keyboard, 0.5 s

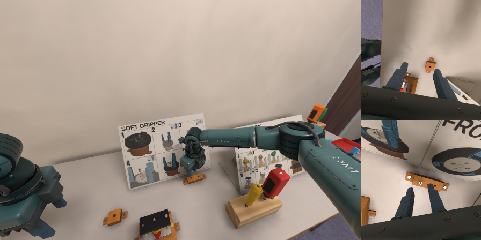R 53 526 389, 0 100 1, 68 -1 74, 29. L -307 368 144, -2 100 0, -29 0 96, 53. Base. Head -8 32. Camera 597, 0 53 85, 100 0 0

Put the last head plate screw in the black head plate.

R> f34
